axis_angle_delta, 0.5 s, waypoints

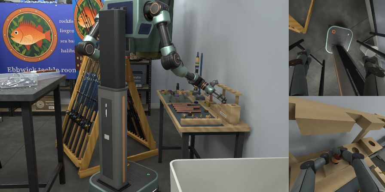R 362 -581 101, 13 -85 -52, -89 -33 31, 7, tips 0 -16 145, 12 -3 142, -12 19 147. L 146 191 115, -10 -20 -97, 15 -97 19, 126, tips 0 75 145, 12 -74 147, -12 -74 147. Base. Camera -1236 -1199 496, 75 62 -22, 64 -77 1

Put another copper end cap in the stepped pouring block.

right position: 0.2 -0.1 0.0; rotation: 0.00 0.00 -1.00 13.6; gripper: 0.0; thumb: 0.0 1.0 -0.5; index: 0.0 0.0 0.0; middle: 0.0 -1.8 -0.7
left position: 0.0 0.0 0.0
base: 0.0 0.0 0.0
